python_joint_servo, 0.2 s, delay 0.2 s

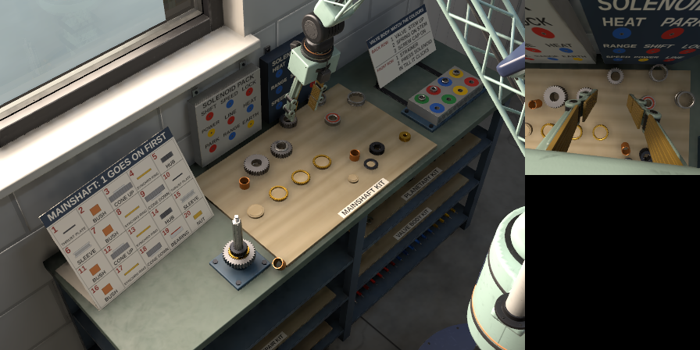R joints 0 43 107 3 20 4, 841 0 131, 18 2 -98, -12 -99 -4, 76. Torso joints 153. Camera -238 1136 1531, 50 -45 -74, -68 -73 -2
arm.servo_j([0.008, 0.746, 1.870, 0.058, 0.343, 0.064])
arm.gripper.move(0.076)
torso.move(0.153)

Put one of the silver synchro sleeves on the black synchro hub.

arm.servo_j([0.123, 0.811, 1.785, 0.091, 0.311, -0.151])
